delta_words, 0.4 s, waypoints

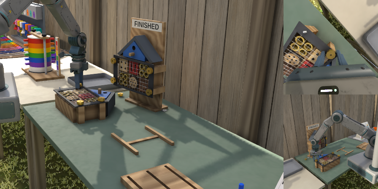R -294 502 1728, 1 100 1, 17 -1 99, 39. Base. Camera 597, 1 30 95, 100 -3 0

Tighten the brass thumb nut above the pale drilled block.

R left 1 away 1 tipaway 0 close 19 B500500500
